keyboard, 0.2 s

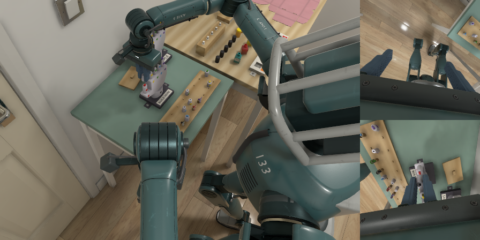R -82 698 616, -1 100 1, -85 -1 53, 13. L -11 567 189, 0 100 0, 25 0 97, 110. Base. Camera 877, 5 84 54, 100 -5 0

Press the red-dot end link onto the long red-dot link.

R> d1 f6 x13
